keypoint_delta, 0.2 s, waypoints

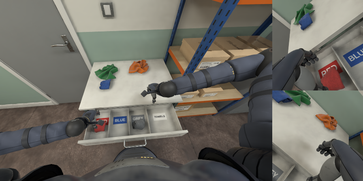R 102 503 346, 1 100 0, -23 0 97, 76, tips 15 1 124, 21 92 125, 4 92 126, -12 93 122, -28 95 107. L -264 609 220, 0 100 -1, 13 -1 -99, 76, tips 15 -1 124, 21 -92 125, 4 -92 125, -13 -93 121, -27 -90 109. Base. Head -5 52. Camera 1406, 0 79 62, 100 0 0

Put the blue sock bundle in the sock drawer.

R500500500501500496499500505t500500500i500500500m500500500r500500500l500500500 L499457523497501508499498499t500500500i500500500m500500500r500500500l499497499 B501500500 E500500
